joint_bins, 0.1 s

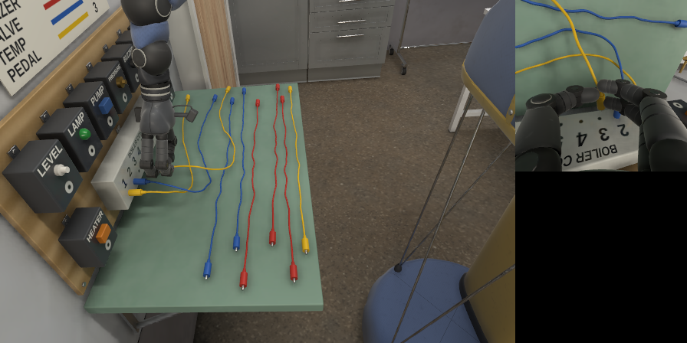R joints 93 30 -108 96 -58 1 65, 830 -50 895, 12 24 -96, -1 97 24, 1, tips 0 -14 159, 15 3 160, -15 15 161. Torso joints 744. Base. Camera 534 523 1410, 10 -73 -67, -99 -4 -9

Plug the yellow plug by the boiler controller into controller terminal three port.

127 129 130 128 129 126 134 0 128 128 128 128 128 128 128 128 128 128 128 128 128
